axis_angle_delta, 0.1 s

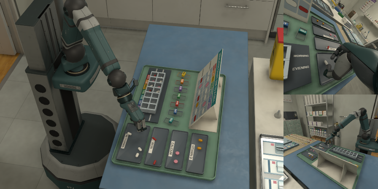R 479 -360 32, 2 -1 -100, 73 -68 2, 12, tips 18 28 107, 18 66 108, 7 44 74. Base. Camera 780 -1377 1275, -19 69 -70, 97 23 -3

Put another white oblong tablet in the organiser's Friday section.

position: -0.1 -0.3 0.0; rotation: -0.07 0.39 -0.92 0.2; gripper: 1.2; thumb: 0.0 0.0 0.0; index: 0.1 0.0 0.0; middle: 0.0 0.0 0.0
base: 0.0 0.0 0.0
